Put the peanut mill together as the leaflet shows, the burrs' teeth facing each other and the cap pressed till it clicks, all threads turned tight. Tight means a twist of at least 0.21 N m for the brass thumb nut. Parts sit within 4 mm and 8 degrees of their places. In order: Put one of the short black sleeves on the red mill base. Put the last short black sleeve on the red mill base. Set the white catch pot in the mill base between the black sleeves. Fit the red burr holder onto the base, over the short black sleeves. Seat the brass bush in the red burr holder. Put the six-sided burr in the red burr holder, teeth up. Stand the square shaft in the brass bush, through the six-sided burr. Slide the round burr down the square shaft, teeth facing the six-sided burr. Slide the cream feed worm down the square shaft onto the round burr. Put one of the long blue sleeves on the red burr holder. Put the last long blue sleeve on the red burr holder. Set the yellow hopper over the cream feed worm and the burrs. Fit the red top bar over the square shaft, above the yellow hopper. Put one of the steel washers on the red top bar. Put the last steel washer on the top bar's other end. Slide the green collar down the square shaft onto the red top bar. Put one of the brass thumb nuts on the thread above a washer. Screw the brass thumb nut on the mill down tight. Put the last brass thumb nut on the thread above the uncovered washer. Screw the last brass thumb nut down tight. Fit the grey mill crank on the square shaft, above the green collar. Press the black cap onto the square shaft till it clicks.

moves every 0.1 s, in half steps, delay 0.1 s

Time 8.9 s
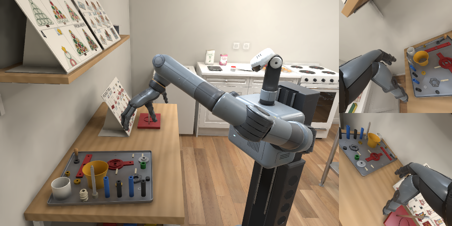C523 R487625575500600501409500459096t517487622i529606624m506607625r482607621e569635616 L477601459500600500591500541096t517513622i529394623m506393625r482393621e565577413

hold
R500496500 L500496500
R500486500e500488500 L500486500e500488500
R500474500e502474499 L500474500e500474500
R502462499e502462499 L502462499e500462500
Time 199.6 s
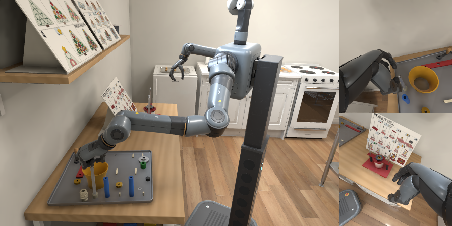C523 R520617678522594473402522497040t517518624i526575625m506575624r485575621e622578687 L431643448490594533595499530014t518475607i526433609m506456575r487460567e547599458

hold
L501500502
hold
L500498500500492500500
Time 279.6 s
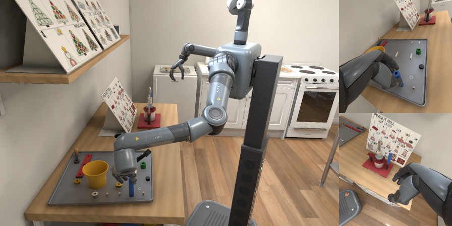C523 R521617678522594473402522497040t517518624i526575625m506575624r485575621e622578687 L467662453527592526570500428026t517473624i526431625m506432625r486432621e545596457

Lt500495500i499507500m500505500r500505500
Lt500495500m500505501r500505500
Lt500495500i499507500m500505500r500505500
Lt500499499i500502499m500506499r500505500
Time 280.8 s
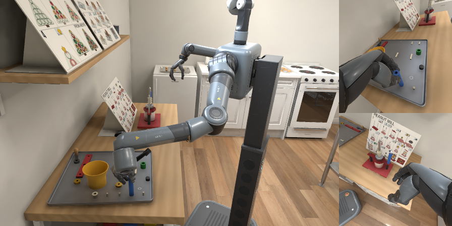C523 R520617678522594473402522497040t517518624i526575625m506575624r485575621e622578687 L467661453527592527570500428011t516467624i525438625m506440625r487446621e545596457

L502466499501500502500
L500468500
L501478502
hold
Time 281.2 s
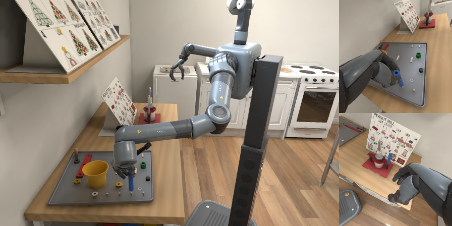C523 R521617678522594473402522497040t517518624i526575625m506575624r485575621e622578687 L467654453527593527570501429011t517467624i525438625m506440625r487446621e548594455

L500498500
hold
hold
L501486513
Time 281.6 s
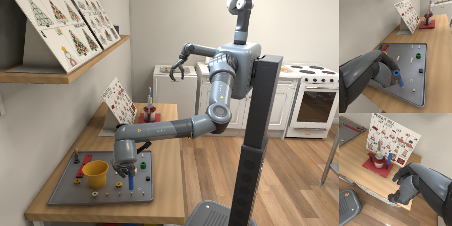C523 R520617678522594473402522497040t517518624i526575625m506575624r485575621e622578687 L467654453527593527570501429011t517467624i525438625m506440625r487446621e548593455

L502472534
L504466568498502501500
L503464597t503487496
L504464613500504500500t503485495i499511496m500504498e530498496
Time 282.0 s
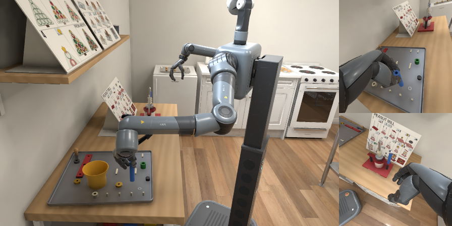C523 R520617678522594473402522497040t517518624i526575625m506575624r485575621e622578687 L468648463527593526569500428011t517467624i525438625m506440625r487447621e553593454

L504466613502504499500t503483495i499512496e518496496
L504466613502504499500
L504466613m500504498
L504466610502504499500
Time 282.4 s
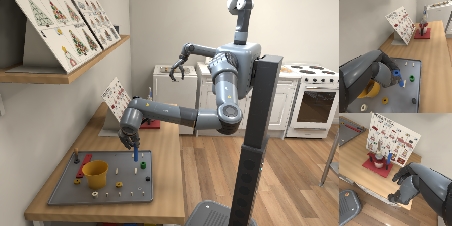C523 R521617678522594473402522497040t517518624i526575625m506575624r485575621e622578687 L468640488528593525567500426011t517467624i525439625m506440625r487447621e558593454

L504464610
L504464613501504502500
L504466613501504502500
L503466611e461490501
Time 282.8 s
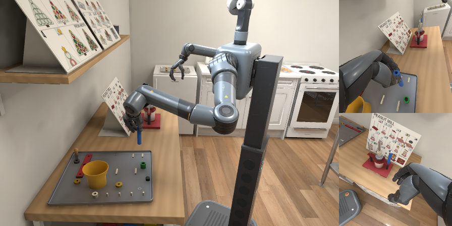C523 R521617678522594473402522497040t517518624i526575625m506575624r485575621e622578687 L469632513528593524565500424011t517467624i525438625m506440624r487447621e555593454

L503464611502504499500
L504464613
L503466611501502502500
L504466613501504502500
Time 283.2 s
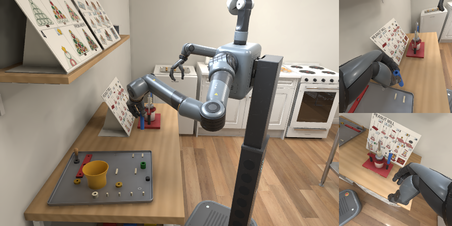C523 R521617678522594473402522497040t517518624i526575625m506575624r485575621e622578687 L470625538530593523563499422011t517467624i525438625m506440624r487447621e544590455

L504464613
L503464611500502500500
L503464611501504502500
L502464609
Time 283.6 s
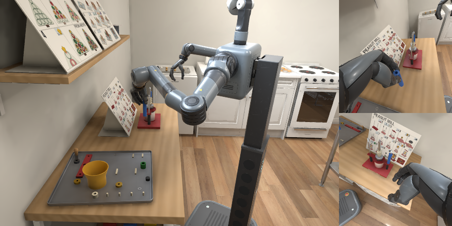C523 R521617678522594473402522497040t517518624i526575625m506575624r485575621e622578687 L471617563530593522561499421011t517467624i525439625m506440624r487447621e526588460

L500464610503502501500
L501464612502502499500
L502464614502504499500e427520592
L502464614
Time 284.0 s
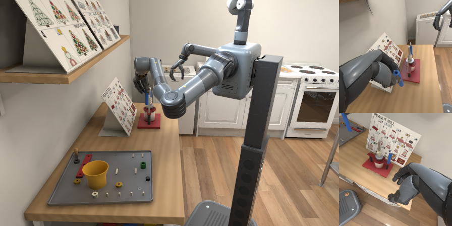C523 R521617678522594473402522497040t517518624i526575625m506575624r485575621e622578687 L472609587531593521559499419011t517467624i525439625m506440624r487447621e508588474

L503466611501502502500
L502470602501502502500
L502478588501502502500
L503502555
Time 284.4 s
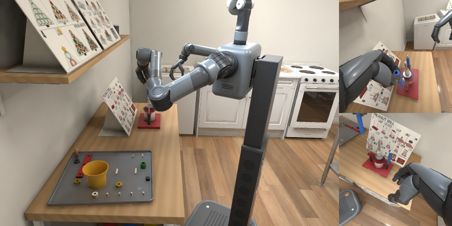C523 R520617678522594473402522497040t517518624i526575625m506575624r485575621e622578687 L473602611532593521557499418011t517467624i525439625m506440624r487447621e495590496

L501524521
L499522503
hold
hold
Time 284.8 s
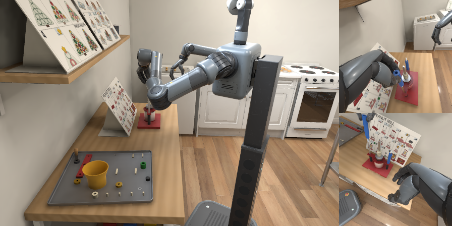C523 R521617678522594473402522497040t517518624i526575625m506575624r485575621e622578687 L473605616531593521557499418011t517467624i525439625m506440624r487447621e494591502

hold
L498500501500502500500
L500504500
L501506497501502502500
